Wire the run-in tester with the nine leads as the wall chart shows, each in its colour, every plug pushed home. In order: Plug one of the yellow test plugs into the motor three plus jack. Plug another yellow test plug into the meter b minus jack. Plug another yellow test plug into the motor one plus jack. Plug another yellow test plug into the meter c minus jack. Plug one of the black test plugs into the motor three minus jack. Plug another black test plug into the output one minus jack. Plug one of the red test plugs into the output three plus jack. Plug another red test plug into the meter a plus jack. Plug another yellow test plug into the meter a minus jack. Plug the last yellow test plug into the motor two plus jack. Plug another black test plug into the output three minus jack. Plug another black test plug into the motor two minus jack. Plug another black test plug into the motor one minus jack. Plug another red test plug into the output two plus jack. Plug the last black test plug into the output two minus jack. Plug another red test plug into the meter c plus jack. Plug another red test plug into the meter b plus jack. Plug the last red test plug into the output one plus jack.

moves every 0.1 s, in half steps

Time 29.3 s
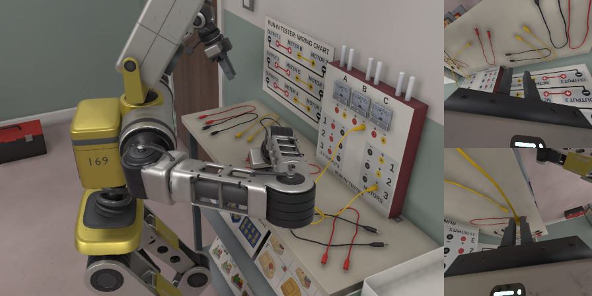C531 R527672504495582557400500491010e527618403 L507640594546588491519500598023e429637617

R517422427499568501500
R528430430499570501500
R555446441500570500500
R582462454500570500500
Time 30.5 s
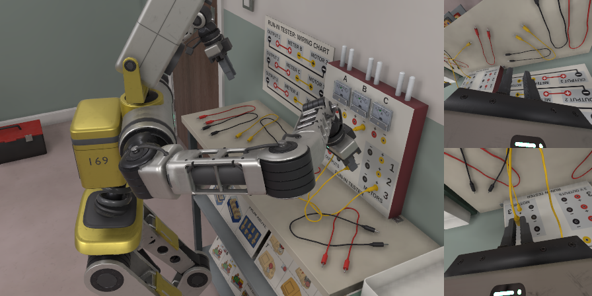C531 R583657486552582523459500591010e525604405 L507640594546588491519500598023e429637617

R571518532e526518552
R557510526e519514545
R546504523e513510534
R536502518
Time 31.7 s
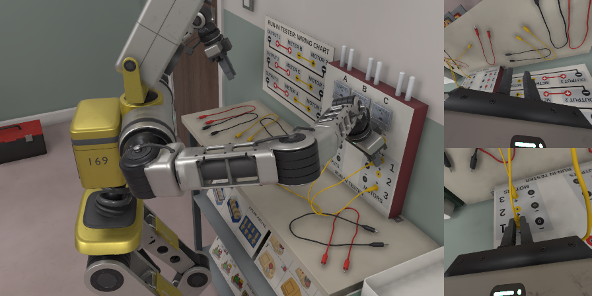C531 R599659493552582523459500591010e531609420 L507640594546588491519500598023e429637617

R521498511
R526498511503498494500
R528498512503498492500
R522498509503500492500
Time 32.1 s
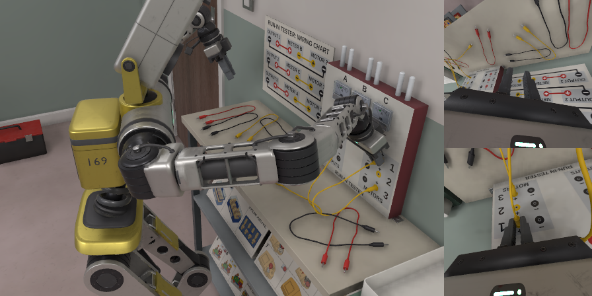C531 R601659494552582523459500591010e532609422 L507639594546588491519500598023e429637617

hold
hold
R520500506503500494512
R517500506
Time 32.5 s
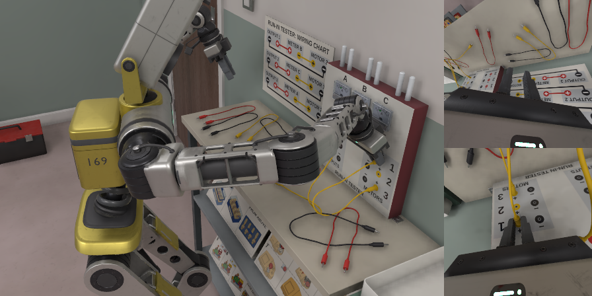C531 R601658495553581524459500591021e532609422 L507640594546588491519500598023e429637617

R511500503502500496500
R500504497500500500500
R490500495
R478494491499500501500
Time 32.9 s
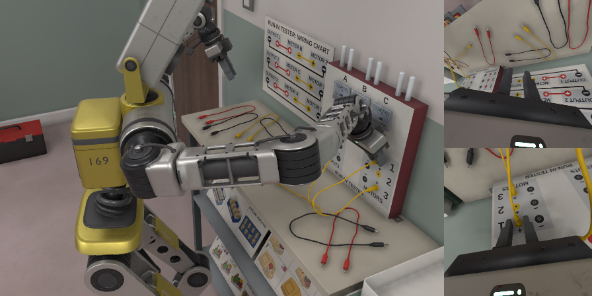C531 R600658494553582524459500591022e532609421 L507640594546588491519500598023e429637617

R467484485e488480473
R455478481500498500500e484476463
R440474482500490500500e481478453
R425470487500482500500e475482444
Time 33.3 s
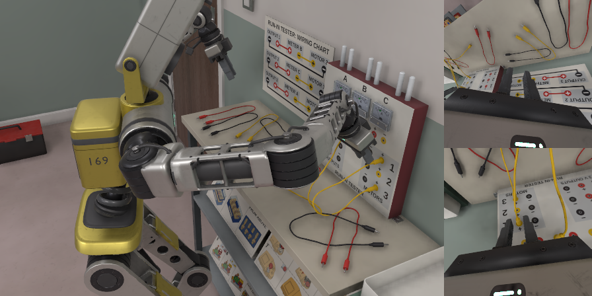C531 R589653490552581526454501589022e528605413 L507640594546588491519500598023e429637617

R412462499500466500500e474486445
R403454513499448501500e474488451
R397448521500438503500e476490459
R396448526500434503500e479496462
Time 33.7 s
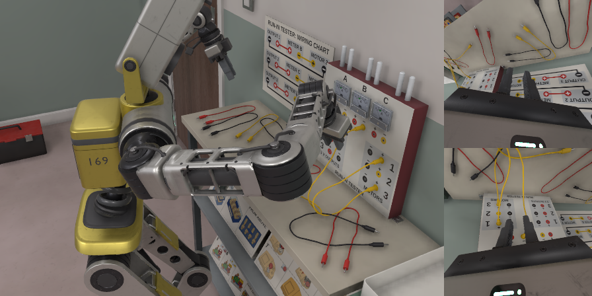C531 R567643493538582544424500565022e523602402 L507640594546588491519500598023e429637617

R397448527500432500500e485498475
R401456529500430500500e495502491
R412484535500430503500e508518503
R428518542500430503500e522530521
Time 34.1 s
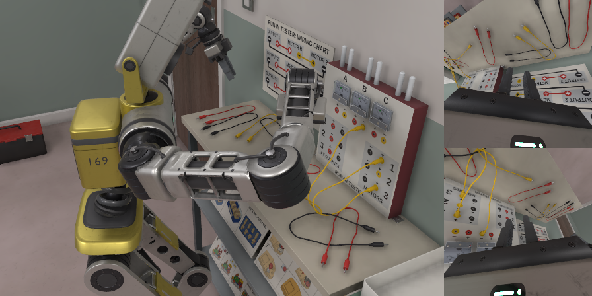C531 R547637499511582556402500519022e521603399 L507640594546588491519500598023e429637617

R446554550501430501500e533546535
R457582556501430501500e539556551
R464596558500430500500
R465598557500432500500
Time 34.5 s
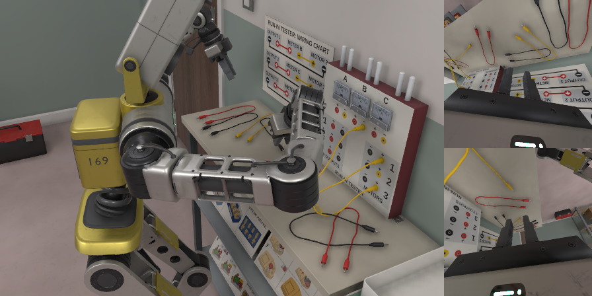C531 R537655511480582554406500466022e529614410 L507640594546588491519500598023e429637617

R472598553500438500500
R485598549500446500500
R507598540501464499500e510556567
R523590531501482499500e504542551
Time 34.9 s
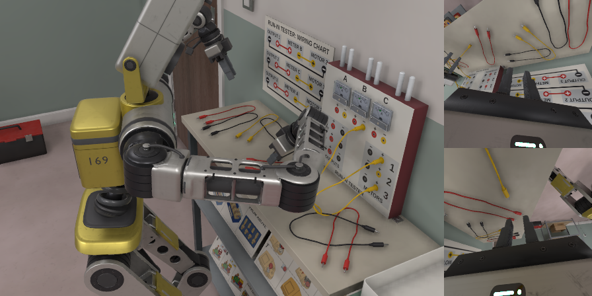C531 R536677521463582544423500436022e534629427 L507640594546588491519500598023e429637617

R526568517
R519544509
R511520503
hold
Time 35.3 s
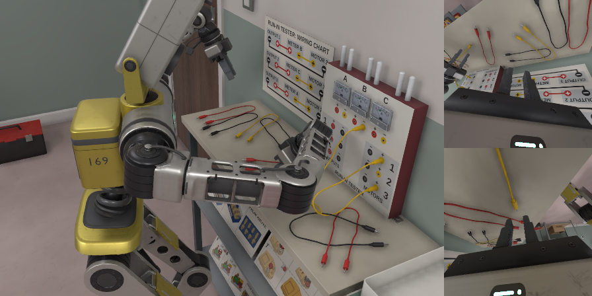C531 R539685523462582543424500435022e534634432 L507640594546588491519500598023e429637617

R503500500
R501500501500500500500
hold
hold
hold
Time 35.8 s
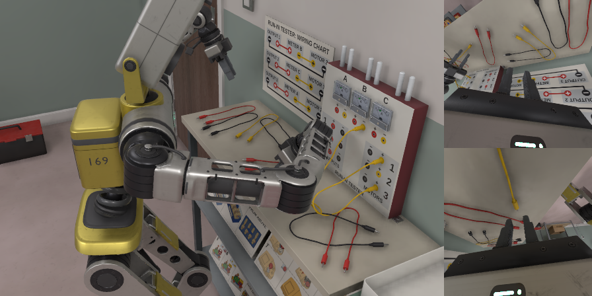C531 R539685523462582543424500435022e534634432 L507640594546588491519500598023e429637617

R500510500
R500520500500498500500
R499532501
R498538504500498500500
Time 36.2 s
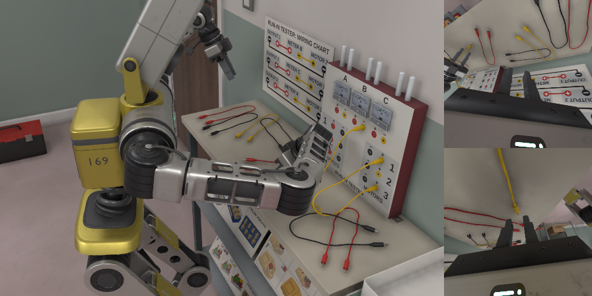C531 R539689523462582543425500434022e533637433 L507640594546588491519500598023e429637617

R500534503
R500528500
R500522500
R500516500
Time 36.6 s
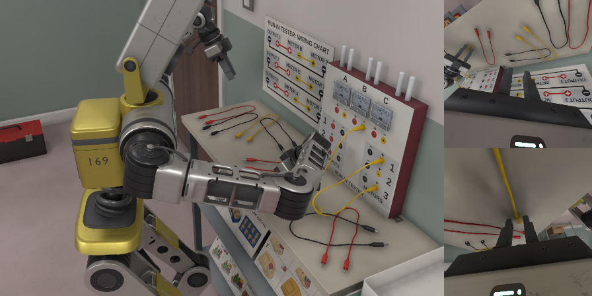C531 R539696524462582543425500434022e533641434 L507640594546588491519500598023e429637617

hold
hold
R500502500500500500478
hold
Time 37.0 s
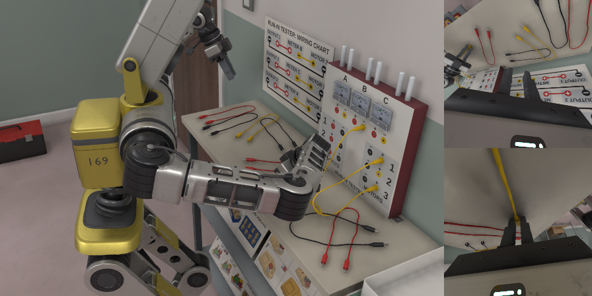C531 R539696524462582543425500434010e532641434 L507640594546588491519500598023e429637617

hold
hold
hold
hold
R499492499
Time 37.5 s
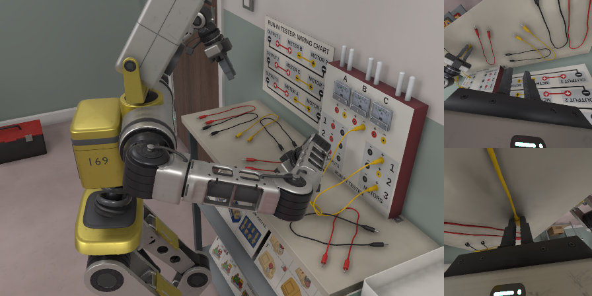C531 R539696524462582543425500434010e532641434 L507640594546588491519500598023e429637617

R499480499
R500454494500504500500e506468486
R499432487500510500500
R497410476500520500500
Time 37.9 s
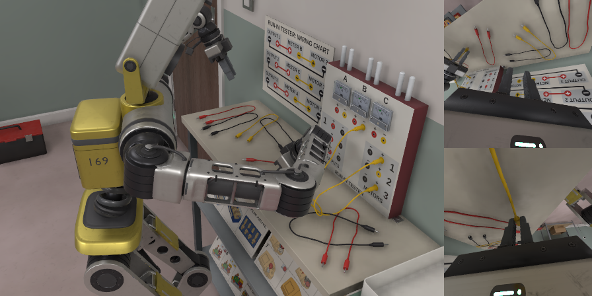C531 R539687522464582544423500436010e533635431 L507640594546588491519500598023e429637617

R494396467500530500500
R494388462500536500500e493432430
R496388460499536501500e486430434
R502394460500540503500e480432440
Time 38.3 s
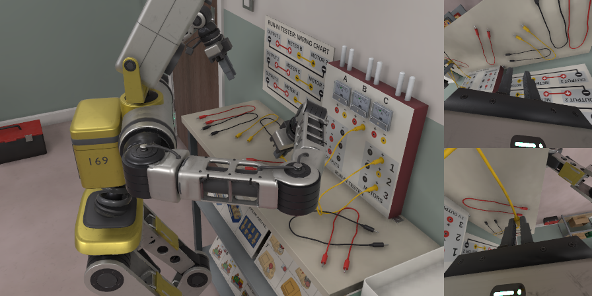C531 R538663514477582552409501458010e532621416 L507640594546588491519500598023e429637617

R513408461501544501500
R535434462500552500500
R558462463499562501500
R575482463499568501500
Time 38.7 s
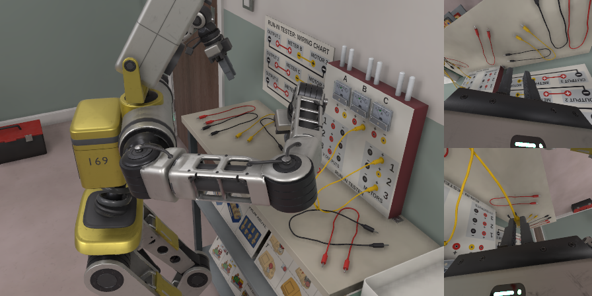C531 R545648506499582557400500498010e527611405 L507640594546588491519500598023e429637617

R586490464500572500500
R589494464500574500500e486468488
R589494464500574500500e491466502
R588494465499574499500e497470511
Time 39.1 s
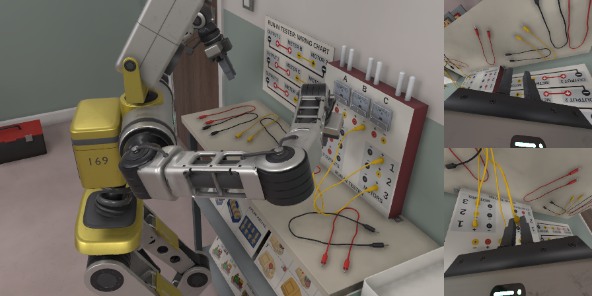C531 R565646498529582549414500551010e524604403 L507640594546588491519500598023e429637617

R586494464499572499500e503474524
R583494469500568500500e509480533
R579496476500558500500e511482541
R570498490500540500500
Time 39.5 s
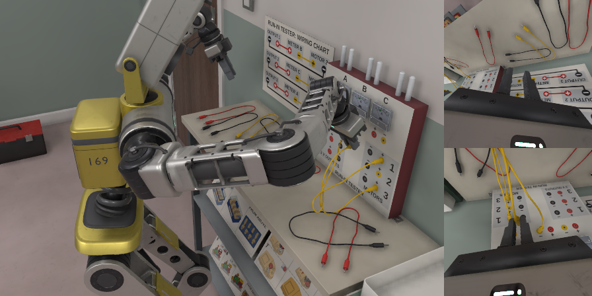C531 R584645491549582529450500586010e526599410 L507640594546588491519500598023e429637617

R559498505500522500500
R548500513
R539500516
R529500514
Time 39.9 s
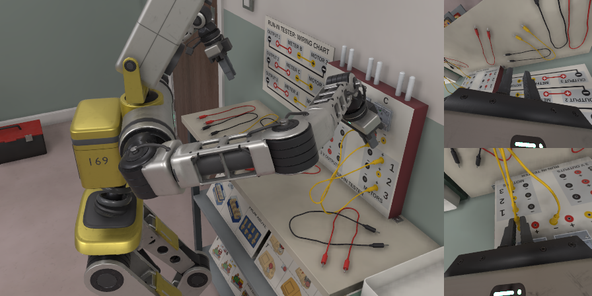C531 R595645493552582524458500591010e529601419 L507640594546588491519500598023e429637617

R521500511
R515500508
R510500505
R508500503
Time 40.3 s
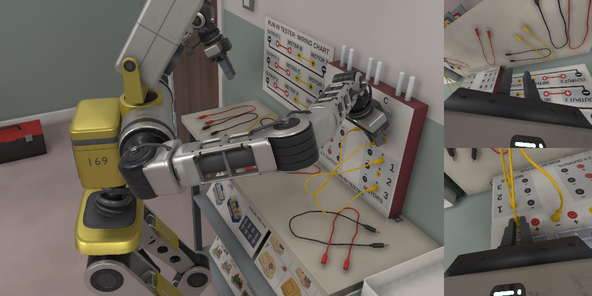C531 R598645495551582524458500591010e530602422 L507640594546588491519500598023e429637617

hold
hold
R513500505502502496500
R522500509502502493500
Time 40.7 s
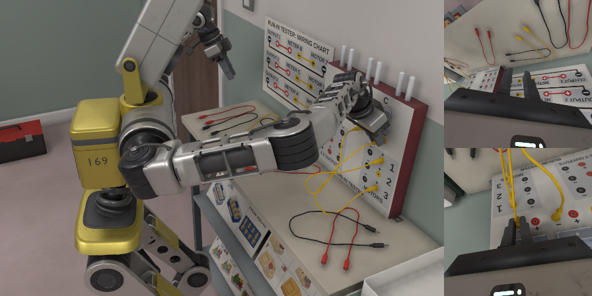C531 R599645495552582523459500591010e530602423 L507640594546588491519500598023e429637617

R526498511502500493500
R526498511503500494500
R522498509505500493500
hold
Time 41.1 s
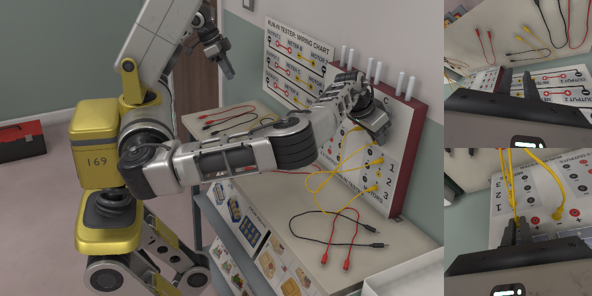C531 R600645496552582523459500591010e530603424 L507639594546588491519500598023e429637617

hold
R521498508503500494513
R518498508
R508502503502500496500
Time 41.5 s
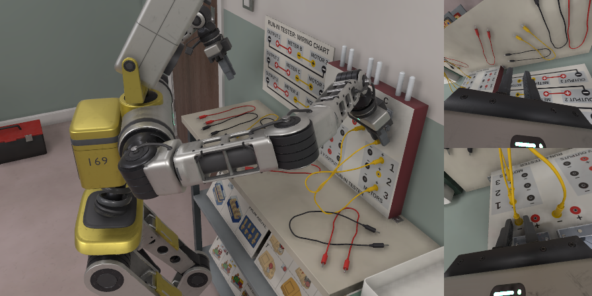C531 R601644496553581524459500591023e530602424 L507640594546588491519500598023e429637617

R497504500501500499500
R487500495499500501500
R476492489e492484483
R462482483500500500500e486476470
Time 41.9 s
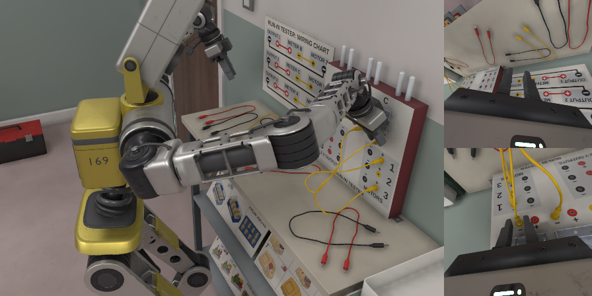C531 R597643495553582523459501591023e530601422 L507640594546588491519500598023e429637617

R454480477
R453486461501506501500
R457498445501512501500
R475526428499518501500
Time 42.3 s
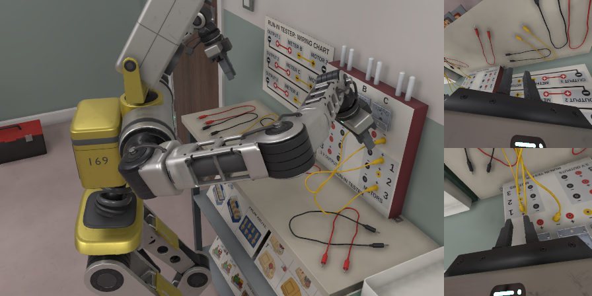C531 R588641484554582520465500594023e525598411 L507640594546588491519500598023e429637617

R492556423499522501500
R502582425499522501500e489528456
R504596431500520500500e493536463
R505602435500520500500e496540469
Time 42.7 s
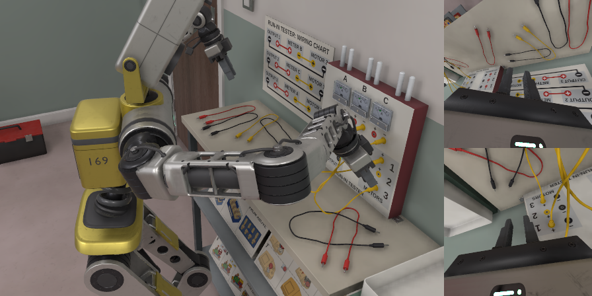C531 R588660468557582511481500598023e523604401 L507640594546588491519500598023e429637617

R505604435500520500500e495544472
R504600436500520500500e497542479
R504592442500518500500
R504568458500514500500
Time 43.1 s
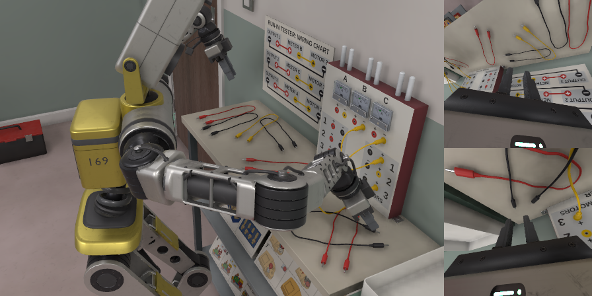C531 R589681455557582503495500600023e522613395 L507640594546588491519500598023e429637617

R501542472500508500500
R499520487500504500500
hold
hold
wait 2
